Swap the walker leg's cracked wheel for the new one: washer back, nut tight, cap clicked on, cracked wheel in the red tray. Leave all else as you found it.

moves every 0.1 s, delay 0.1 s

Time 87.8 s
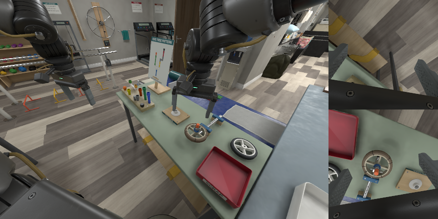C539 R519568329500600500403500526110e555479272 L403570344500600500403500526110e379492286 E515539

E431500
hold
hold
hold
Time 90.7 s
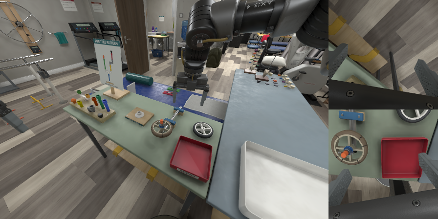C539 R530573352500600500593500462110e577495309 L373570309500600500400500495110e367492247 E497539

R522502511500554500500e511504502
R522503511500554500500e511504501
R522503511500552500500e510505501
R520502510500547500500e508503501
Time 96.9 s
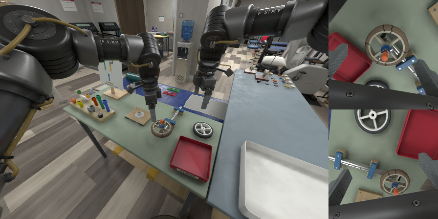C539 R544575359500600500505500400110e583497310 L489589355504600495493505600110e442510314 E497539

L500495507505503504500
L500496504503502502500
hold
hold
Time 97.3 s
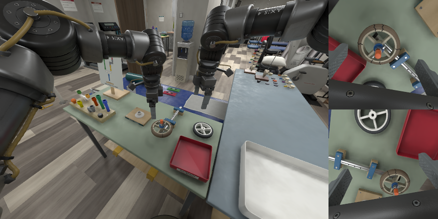C539 R544575359500600500505500400110e583497310 L489588357500600500496500600110e444508313 E497539

hold
L507508499500500500460
L514517499500500500460
L521526498500500500460
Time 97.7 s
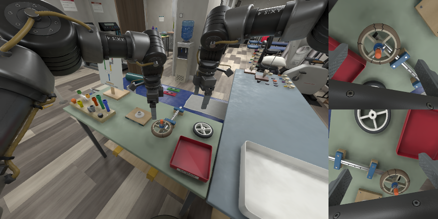C539 R544575359500600500505500400110e583497310 L491591357500600500496500600105e446510314 E497539

L522530499500499500460
L517532498500500500460
L510530499500500500460
L503524499500500500473
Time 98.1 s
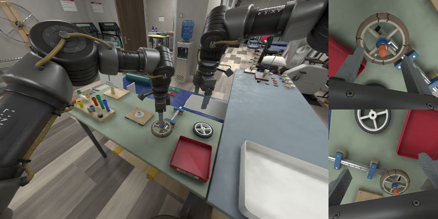C539 R544575359500600500505500400110e583497310 L497601356500600500496500600054e450516316 E497539

L501518500e501509503
L500511500
hold
hold
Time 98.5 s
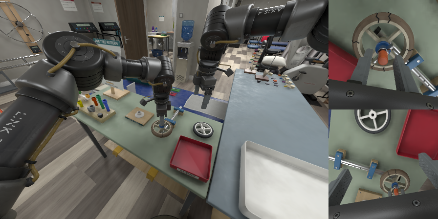C539 R544575359500600500504500400110e583497310 L498607356500600500496500600035e451521318 E497539

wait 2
L499499500500500500466
hold
L500494500
L500489499
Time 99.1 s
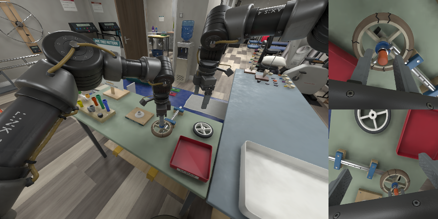C539 R544575359500600500505500400110e583497310 L498607356500600500495500600022e451520318 E497539

L500485500
R498500499500501499460 L500480500
R490505497500504499460 L496473500501501500500
R478514496500508500460 L488481501501503500500
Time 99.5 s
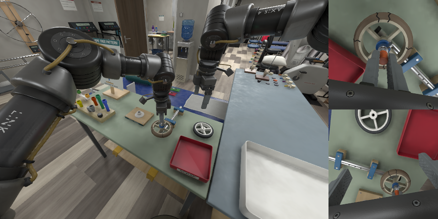C539 R543575359500600500504500400103e581497310 L498602356500600500496500600014e451517316 E497539

R466525498500512500460 L471497506500506500500
R458531499500515500460 L455512510499509500500
R453533498500517500469 L445522510499511500500
R452532497500517500500 L443523509500512500500e456505503
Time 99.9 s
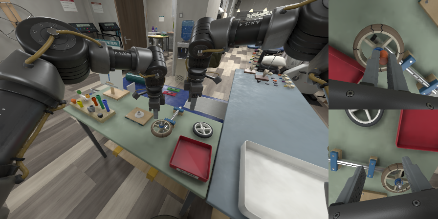C539 R530585358501600500487500401046e573505317 L485602359500600500505500600014e439516317 E497539

R452532495500518500500 L442523508501513500500e457505501
R452530496501518501500 L443522509500513500500
R451525496501518501500e460520508 L443523509500512500500
R451520497500517500500 L445525510500511500500e461518501
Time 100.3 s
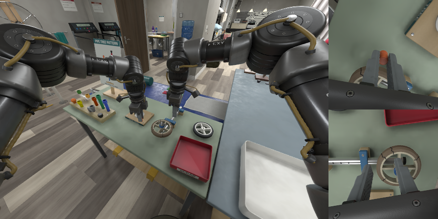C539 R511597357500600500463500407036e559514323 L463611362500600500522500598014e423519318 E497539

R462520497500514500500 L453533508501510500500e466527504
R476523498500509500500 L463542505500508500500e474536507
R491524499 L480545503e484536507
R499522500500501501500 L494541502
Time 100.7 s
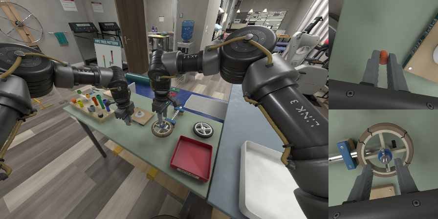C539 R499606356501600500448500414036e549521324 L447625365501600500534500594014e413531320 E497539

R501520500 L501531500
R501517500 L501520499
R500510499 L500509499
R500504499
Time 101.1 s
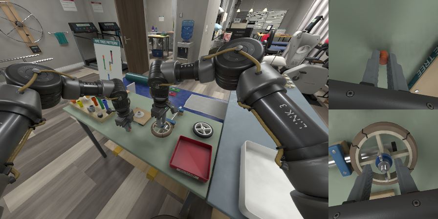C539 R498613356500600500448500414036e548525325 L446635365500600500534500594014e412537321 E497539

hold
hold
hold
L500500500
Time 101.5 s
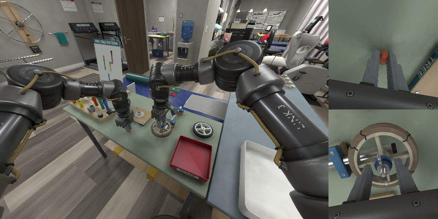C539 R498614356500600500448500414036e549525326 L446635366500600500534500594014e412538321 E497539

hold
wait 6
R500500500500500500464 L500500500500500500520
hold
hold
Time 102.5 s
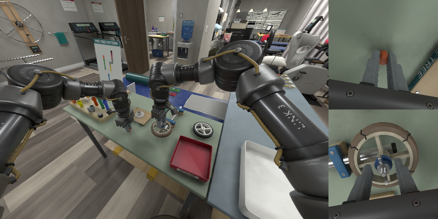C539 R498614356500600500448500414031e549525326 L446635366500600500534500594022e412538321 E497539

hold
hold
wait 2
R500500500500496500500 L500494500
R500500500500491500500 L500485500
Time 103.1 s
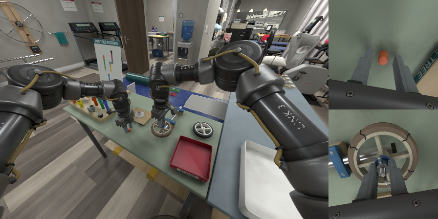C539 R498614356500600500449500414018e549525326 L446635366500600500534500594034e412537321 E497539

R500500500500481500500 L499471499
R500500500500470500500 L499460496
R500500500500458500500 L496454491
R500500500500448500500 L494454485500499500500
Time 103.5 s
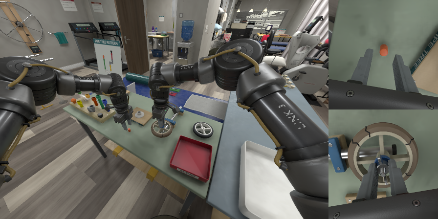C539 R498614356500600500468500405018e548524325 L445626365500600500534500594034e411531320 E497539

R500500501500443500500e494486493 L490458480500497501500
R500500501500442500500 L490462478
R500500501500456500500 L491470480499498500500e485476483
R500500501500476500540 L493477485
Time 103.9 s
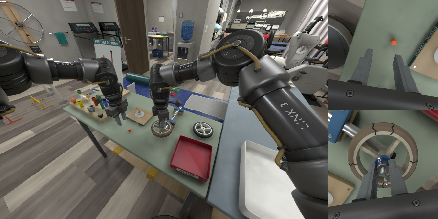C539 R498614356500600500547500412018e546519323 L442607357500600501532499595034e402518312 E497539

R500500501500493500540 L496487492499499500500
R500500501500500500540 L499495497
R500500501500501500540
L500500500
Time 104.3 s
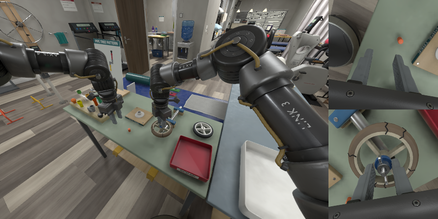C539 R498613356500600500557500418042e546518322 L440603354500600500530500595034e401515309 E497539

hold
hold
hold
hold
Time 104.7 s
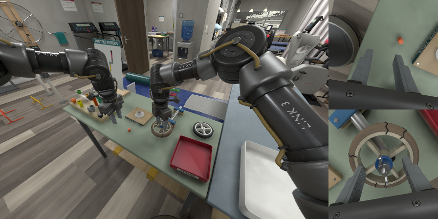C539 R498613356500600500557500418061e546518322 L440603354500600500530500595034e401515309 E497539

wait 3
R505500513500501500500
R508500526501503500500
R504500534501505500500e489516504
R494500531500505500500e479522503
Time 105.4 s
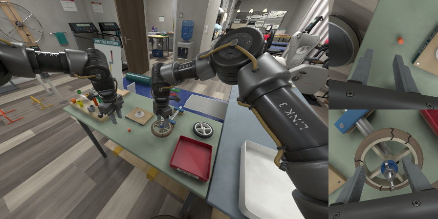C539 R500613363500600500555500417061e544521323 L440602354500600500530500595034e401515310 E497539

R480500520500505500500e469524500
R470500506500505500500
R467500489501506500500
R475500476501506500500
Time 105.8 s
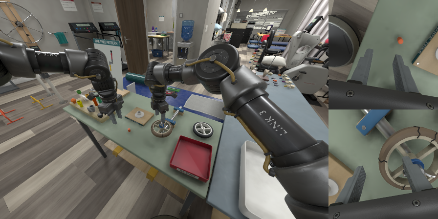C539 R492613369500600499549499413061e533528322 L440603354500600500530500595034e401515309 E497539

R493499470500506500500
R513498473500505500500
R530499486500505500500
R537499501500505500500
